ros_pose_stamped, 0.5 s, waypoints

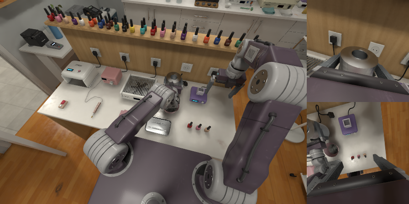R 488 -221 332, 0 0 -100, 0 -100 0, 110. L 695 34 158, 97 11 -23, 11 -99 0, 107. Camera 13 16 875, 52 13 -84, 25 -97 0
right_pose: {position: {x: 0.4883, y: -0.2205, z: 0.3318}, orientation: {x: -1.000, y: 0.000, z: 0.001, w: 0.000}}
right_gripper: {position: 0.1100}
left_pose: {position: {x: 0.6948, y: 0.0336, z: 0.1581}, orientation: {x: -0.783, y: -0.044, z: -0.619, w: 0.034}}
left_gripper: {position: 0.1065}

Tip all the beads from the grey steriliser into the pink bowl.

right_pose: {position: {x: 0.4878, y: -0.2202, z: 0.3320}, orientation: {x: -1.000, y: 0.000, z: 0.000, w: 0.000}}
left_pose: {position: {x: 0.6994, y: 0.0595, z: 0.1286}, orientation: {x: -0.783, y: -0.054, z: -0.619, w: 0.041}}
left_gripper: {position: 0.0961}
